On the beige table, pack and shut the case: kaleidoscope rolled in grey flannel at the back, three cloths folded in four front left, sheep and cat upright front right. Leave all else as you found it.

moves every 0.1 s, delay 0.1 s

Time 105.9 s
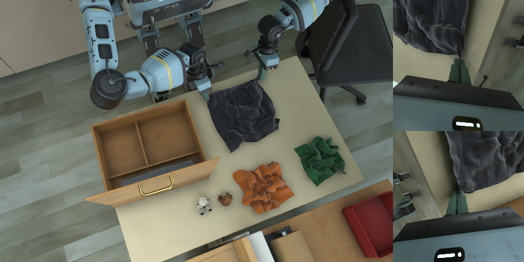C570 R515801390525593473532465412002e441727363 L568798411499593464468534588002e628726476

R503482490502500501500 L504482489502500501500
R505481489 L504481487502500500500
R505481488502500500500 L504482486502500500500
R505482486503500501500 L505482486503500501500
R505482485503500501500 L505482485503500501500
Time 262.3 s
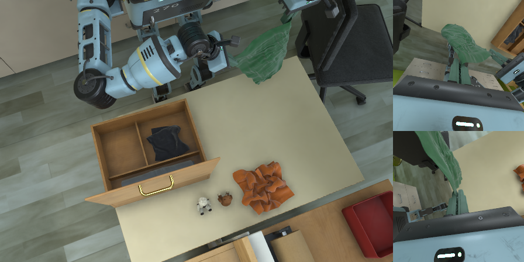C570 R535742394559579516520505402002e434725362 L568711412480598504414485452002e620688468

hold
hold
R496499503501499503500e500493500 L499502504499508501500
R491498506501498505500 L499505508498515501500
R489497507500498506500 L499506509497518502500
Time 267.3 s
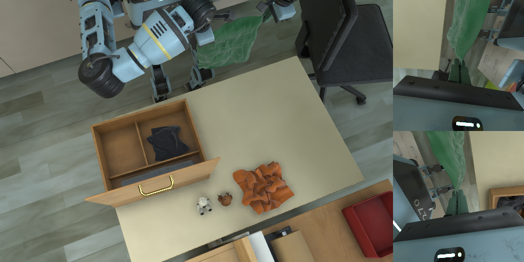C570 R509739413507597524534520408002e442709364 L560737433480597515466479592002e626706473

R500517500 L502517500
R501525499 L504525500
R503531497 L506531500
R505535494 L508535496499501500500
R506534490 L509534491
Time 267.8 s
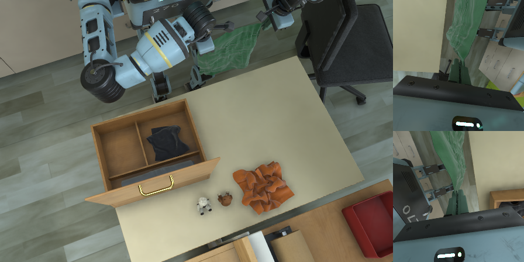C570 R510753412506597524534520408002e441718363 L563751432480597515466479592002e628713476

R508526484 L510527485
R509518478 L511518479500500500500
R511511472500500500500 L512511472e497502486
R513508467 L513509467e496501482
R513507465 L513508465e495501480
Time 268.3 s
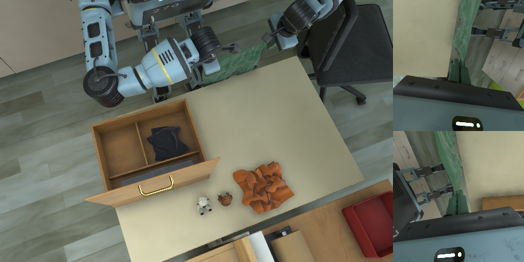C570 R516763399506597524534521408002e441724363 L569761419480597515467479592002e627717471

R513509466 L513509466
R513511468e504501501 L512511468498500499500
R512514470498500499500 L511515470
R511517470 L511518471498500499500
R511520471498500499500 L511520472498500499500
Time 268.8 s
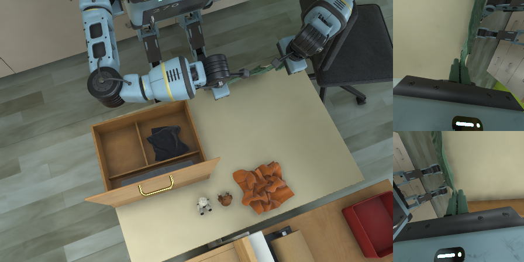C570 R523770381507597523534519408002e443726364 L576768401481597513466481592002e624719461

R511520472 L511520472498500499500
R511520472497500499500 L511521472497500499500
R510521473496500499500 L511521473496500499500
R510522473496500499500 L510522473496500498500
R511523473496500498500 L510523473496500498500e493507487
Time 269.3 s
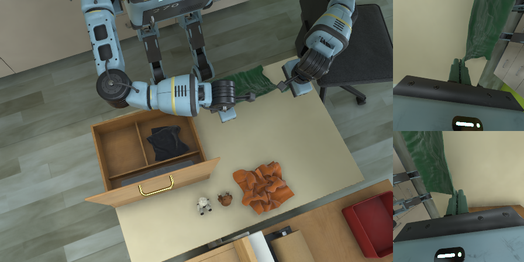C570 R529782366508598518534514407002e448731365 L582780386482598508466486593002e621725453

R510523473496500498500 L510523474496500498500e493507488
R510522473495501498500 L510522473495500498500e492507486
R511520473495501498500e512503504 L509521472495501499500e491507486
R511519471494500498500 L510519471494501498500
R511517469493500497500 L511518470492500497500
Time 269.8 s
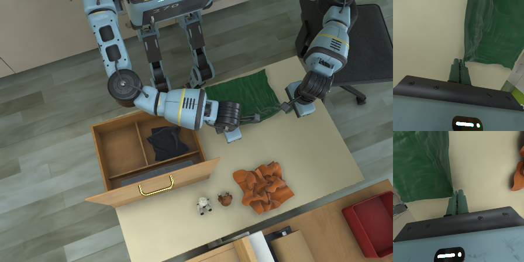C570 R535794350512599509534505406002e455734368 L588792371485599500466495594002e616729445

R510517469492500497500 L511517469492500497500
R511516470492500497500 L511516469492500497500
R509513475493500498500 L509512475493500498500
R507508482495500498500 L507508482495500498500
R504503490 L503504491
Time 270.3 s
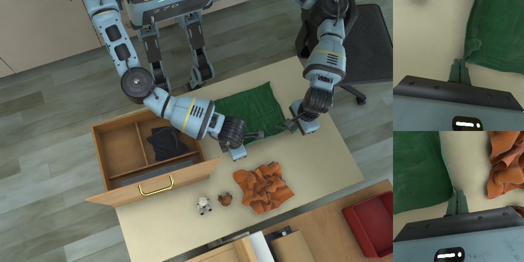C570 R540802336516599498534492406002e463737372 L593799357490599488466508594002e611733439

L501501497
hold
L500500500
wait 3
R500495502499500501500 L499495502500500499500
R499490504498500503500 L498490503500500497500
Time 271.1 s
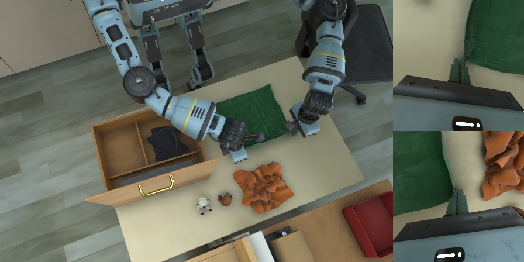C570 R540801336516599497534491406002e463737372 L593799356491599488466508594002e610733438

R497484506498500504500 L497484506500499496500
R496481508498501505500 L497481509501499495500e505485503
R495480510497501505500 L497480510501500494500
R495481512497500505500e497484496 L495481511501500495500
R494483513498500504500 L494482513501500496500
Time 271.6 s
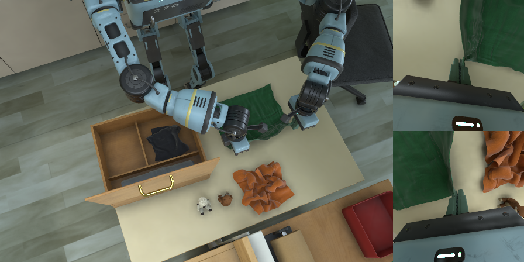C570 R538791341507599491534489407002e461730370 L591789361500599489466511593002e613726440

R494483514498500502500 L495483514500500497500
R493485515498500500500 L494485516499500499500
R493484517 L493485517498500500500
R493489518499500500500 L492489518498500500500
R492492519498500500500 L492492518498500500500
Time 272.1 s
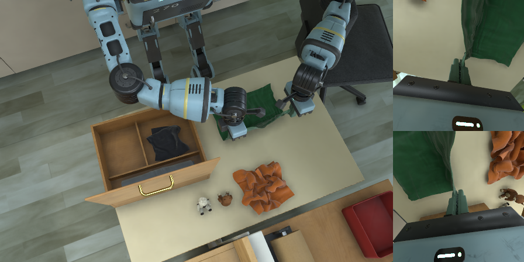C570 R534783349506599488534487407002e455726367 L587781370503599487466514593002e618723447

R492495520498500499500 L492495519
R492497520498500499500 L492496521499500499500
R491498520 L491498522498500499500
R492499521499500500500e492497498 L492499521498500500500e507497514
R492503520e493498498 L492503520
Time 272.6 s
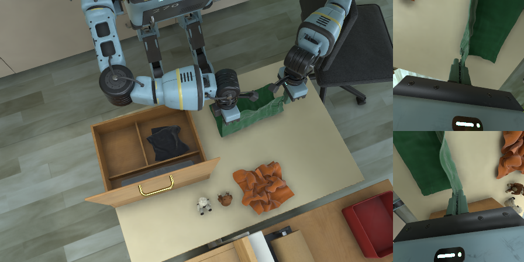C570 R529781361508598485534483407002e449725365 L583779381505598483466517593002e622722455

R493508520 L492507519
R493513519 L493513519
R493515517 L494515518
R494516516 L494516516
R494517515 L494517515
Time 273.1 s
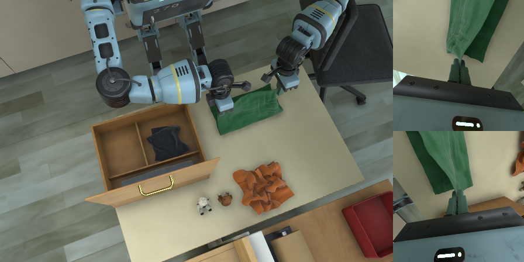C570 R525788371508598484534483407002e446728364 L579786391505598483466517593002e624725461

R495518513501500500500 L494518514501500500500
R496519512 L495519512
R496521511501500500500 L496520510501500501500
R497520509502500501500 L497520509502500501500e500505501
R498517506 L498517507
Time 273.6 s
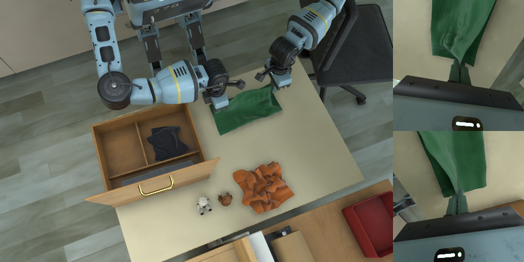C570 R523799377507599487534485407002e446735365 L576796397504599486466515593002e624729463

R499512503 L498512504501500500500
R499507502 L499507502
hold
hold
hold
L503500501
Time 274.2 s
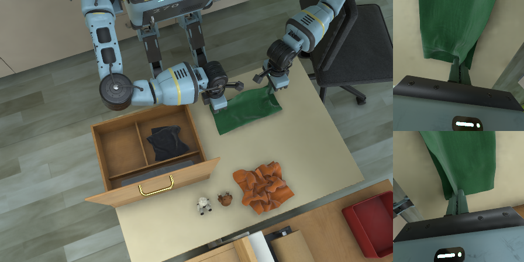C570 R522802378507599487534486407002e446737366 L576800398504599487466514593002e624730462

R500500500501500500512 L506500502500500500512
L505500503
R500500501500500500525 L503499502500500500523
R499499502e501496500 L501499503
R498498504500500500507 L500498504500500500506
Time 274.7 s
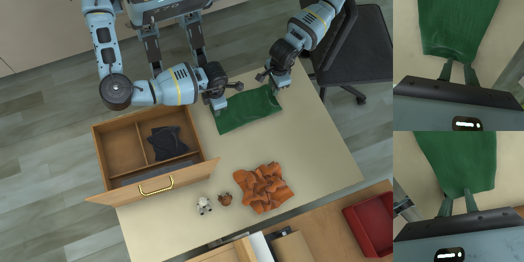C570 R522802379506599488534486407028e446736365 L578800400504599487466514593029e625729465

R498496505 L500496505
R498494505 L499493506
R499488505 L499488505
R499483504 L500483504
R499476502 L500476502
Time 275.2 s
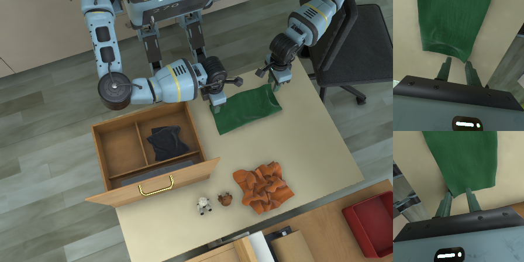C570 R521796381507599488534486407034e445734365 L578794402504599487466514593034e626727467

R499473501 L500474501
R499482500 L500482500
hold
R500500500
hold
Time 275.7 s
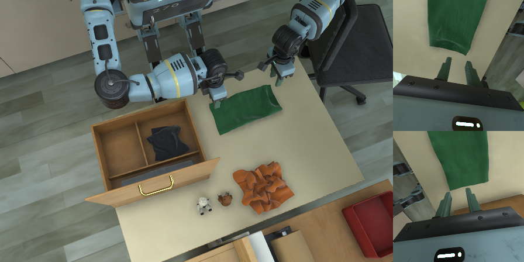C570 R521789381507599488534486407034e445730364 L578787403504599487466514593034e626725468

hold
R501499500500503500500 L501498496500498501500
R502498499500507500503 L502495492499496501500
R502497497501512500500 L504493487499494502500
R502496497502516499505 L505492485500492502503
R503496497502517499500e503497500 L505491483499491502500
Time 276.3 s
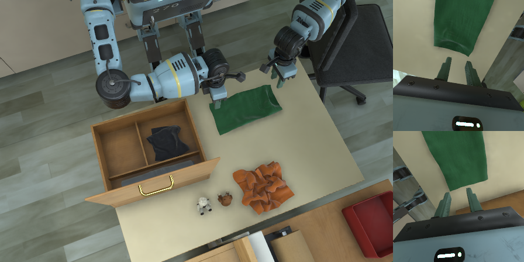C570 R522788381505599488520487403039e446730365 L579784399502599486459514590034e626724466

R503496497502517499500 L505491482499491502500
R503496497502517499500 L505492482499492502500e498494492
R502497497502516499504 L505493483499492502500
R502498497502516500500 L505494483499491503500
R502499497502517500500 L504494483499491503500
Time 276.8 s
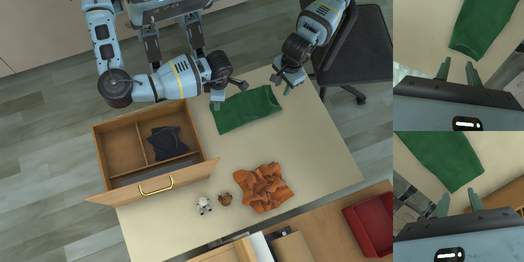C570 R523786379503600491488491401043e448730365 L582780389500599485444513582037e624722461

R502500497501517499500 L505496483499491502503
R501500496501517499504 L505496482499491502500
R501500496502517499500 L503497481499490503500
R501501497502516499500 L502497481499490503500
R501501497502517499500 L502498481499490502500
